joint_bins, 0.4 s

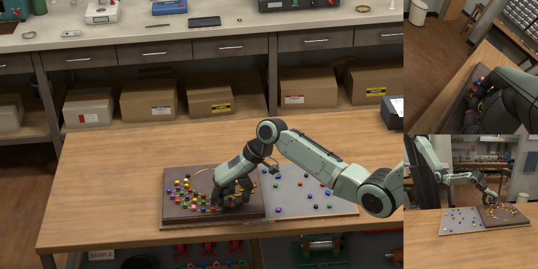R joints -25 32 72 27 -78 -46, 634 367 45, 0 0 -100, 32 95 0, 1, tips 22 41 129, 25 69 131, 8 54 76, -13 52 68. Torso joints 699. Camera -637 890 1216, 78 -28 -56, -38 -92 -7

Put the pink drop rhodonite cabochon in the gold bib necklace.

128 128 128 128 128 128 8 127 123 130 127 134 130 128 128 128 128 128 129 128
